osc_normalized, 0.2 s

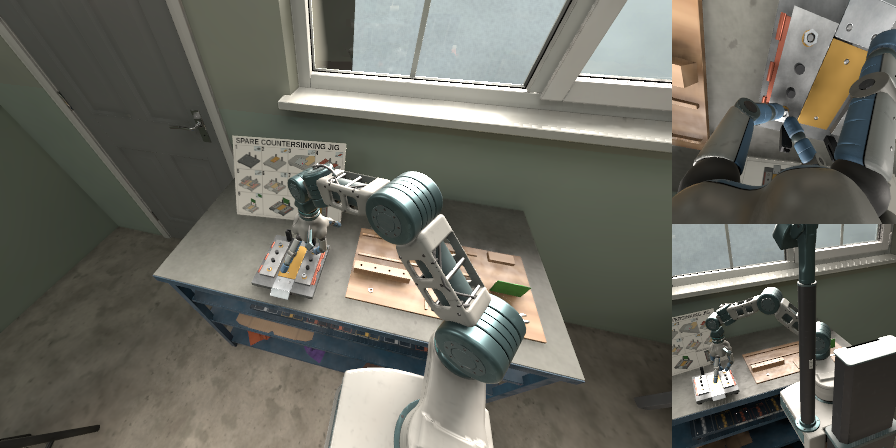R 475 370 67, 0 0 -100, 48 88 0, 7, tips 0 -13 157, 120 0 141, 0 13 157, -121 0 140. Base. Camera 17 182 727, 65 16 -74, 24 -97 0

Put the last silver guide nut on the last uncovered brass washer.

[0.000, 0.000, 0.000, 0.000, 0.000, 0.000, 0.90, 0.000, 0.000, 0.000, 0.006, 0.000, -0.004, 0.000, 0.000, 0.000, 0.000, 0.000, 0.000, 0.000, 0.000, 0.000]
